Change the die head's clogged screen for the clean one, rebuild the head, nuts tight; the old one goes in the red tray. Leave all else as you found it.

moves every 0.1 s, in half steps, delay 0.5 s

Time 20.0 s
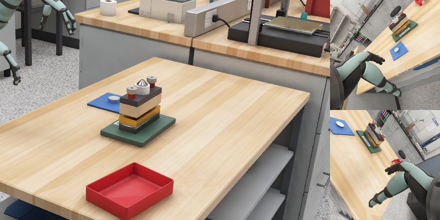C522 R407611565500600500597500477081t513490603i518589604m503590605e332616579 L425604664500600500403500523081t513510603i518411604m503410605e358615688

B547537464
B547537463
B545535465
B540532468
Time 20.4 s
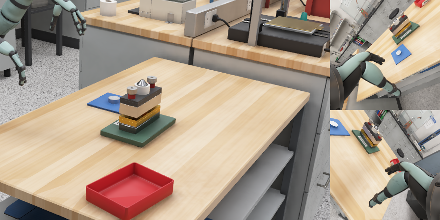C522 R415611565500600500596500471081t513490603i518589604m503590605e341616584 L439604663500600500404500529081t513510603i518411604m503410605e375615691

B533527474
B524520481
B514511489
hold
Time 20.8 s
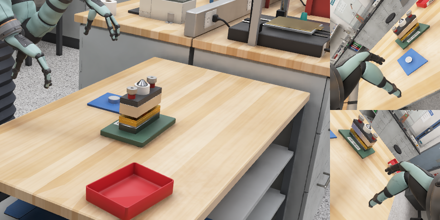C522 R431611565499600500592500460081t513490603i518589604m503590605e358616591 L466605660499600500408499539081t513510603i518411604m503410605e403615694

hold
hold
hold
hold
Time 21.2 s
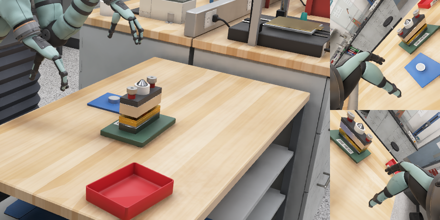C522 R439611564499600500589500455081t513490603i518589604m503590605e367616595 L480605656499600500411499545081t513510603i518411604m503410605e418615694

hold
hold
hold
hold
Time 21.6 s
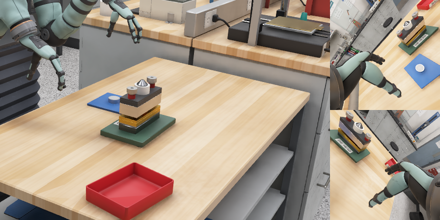C522 R437611563500600500589500455081t513490603i518589604m503590605e367616595 L478604656500600500411500545081t513510603i518411604m503410605e419615694

hold
R503496503
R526490513501496499500e514494488
R564476534503490494500e533482470
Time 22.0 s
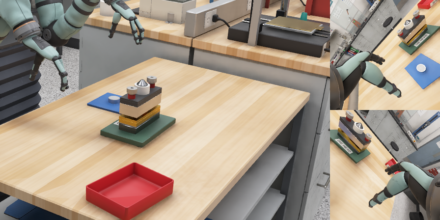C522 R438611564500600500589500455081t513490603i518589604m503590605e367616595 L479605656500600500411500545081t513510603i518411604m503410605e419615694

R602462561505486491500e555464452
R625454582507484493500e575444439
R630454589507486498500e586422430
R621462578503494503500e590404428
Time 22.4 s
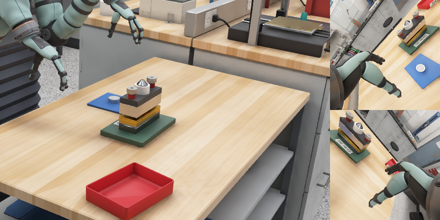C522 R440611565500600501590500456081t513490603i518589604m503590605e369615594 L479605656500600500411500545081t513510603i518411604m503410605e419615694

R604468552499506504500e583390433
R584472515496518504500e570384442
R564470483496526502500e553390454
R545470466496528499500e535408467
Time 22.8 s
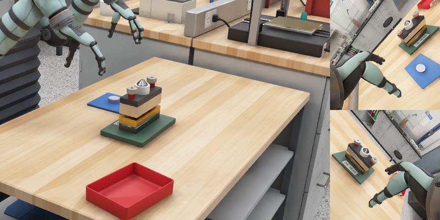C522 R466602581503600505594499466081t513490603i518589604m503590605e385603582 L479605656500600500411500545081t513510603i518411604m503410605e419615694

R527474465497522497500e522436479
R512482478498512496500e509466490
Re503490497
R499496501500502500500
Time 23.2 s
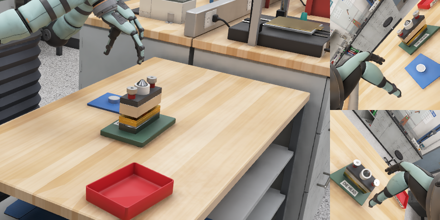C522 R487596584499600501588502453081t513490603i518589604m503590605e400579569 L479605656500600500411500545081t513510603i518411604m503410605e419615694

hold
hold
hold
hold
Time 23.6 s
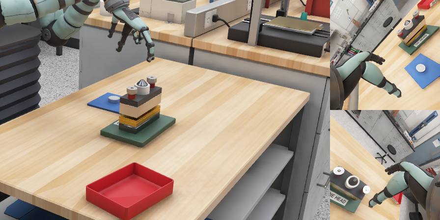C522 R490593580500600500584500446081t513490603i518589604m503590605e403570566 L479605656500600500411500545081t513510603i518411604m503410605e419615694

R496494502
hold
hold
hold
hold
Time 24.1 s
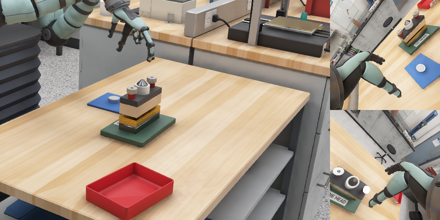C522 R490594580500600500583500445081t513490603i518589604m503590605e403570567 L479605656500600500411500545081t513510603i518411604m503410605e419615694

Li499500500m500510501
Li497500500m500537490
Li496500500m501550470
Li496500500m502538462
Lm502518469
hold
Lm500502494
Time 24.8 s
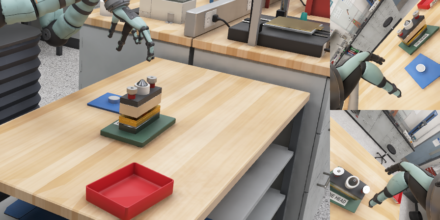C522 R490593580500600500583500445081t513490603i518589604m503590605e403570567 L479605656500600500411500545081t513510603i517411604m503416606e419615694

Lm500501496
hold
Ri499500500m500490501
Ri497500500m500463490
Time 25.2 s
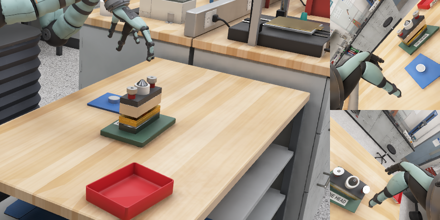C522 R490593580500600500583500445081t513490603i518589604m503590605e403570567 L479605656500600500411500545061t513510603i513412604m505462568e419615694

Ri496500500m501450470
Ri496500500m502462461
Rm502482469
hold
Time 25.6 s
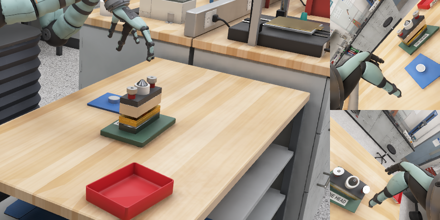C522 R490593580500600500583500445081t513490603i518589604m503588606e403570567 L479605656500600500411500545060t513511603i513412604m505464563e419615694

Rm500498494
Rm500499496
R496498502t500505501i500495501 L501496496500504500500t500495501i500505501
R496502502t500510501i500489501 L506496484500514500500t500490501i500511501e530496514
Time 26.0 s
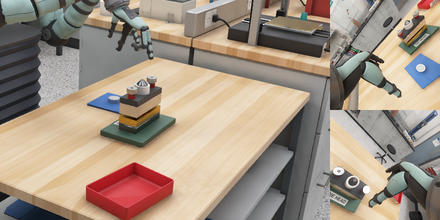C522 R490593580500600500583500445061t513490603i513588604m505538567e403570567 L479605656500600500411500545060t513511603i513412604m505464563e419615694

R499508501t500512501i500488501 L511496470500522500500t500488501i500512501e552492532
R499510501t500513500i500491499 L518494457499530499500t500487500i500509499e570482539
R499512501t500512500i500492499 L522494452499536499500t500488500i500508499e578472545
R499514501t500505500i500497500 L522494452499538501500t500495500i500503500e581466542
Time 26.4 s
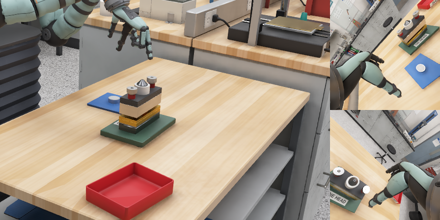C522 R490593581500600500583500445058t513490604i513586605m505536563e403570567 L479605655500600500411500546058t513510604i513414605m505464563e419615694

R497514500499498499500t501525497i501477497m500500498 L521494451499536501500t501475497i501524497m500500498e571462527
R497518500t500503500i500496500m500501500 L521494451497536500500t500497500i500504500m500499500
R496520502t500503500i500496500m500500501 L520492448497538500500t500497500i500504500
R496520502t499493501i499508501m500500501 L520492448497538500500t499507501i499492501m500500501
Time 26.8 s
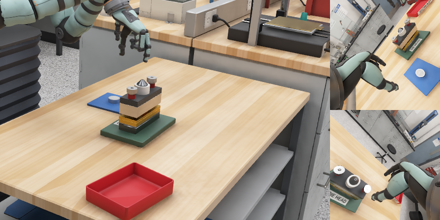C522 R490596581500600500583500445036t513505604i513572605m505536562e403572567 L483604646501600501424500564036t513495604i513428605m505464563e433611702

R497518500 L522492450499538499500
R497516500i500503500 L522492450499538499500i500497500
R497516500 L520494448497538500500
R497514500 L520494448499538499500
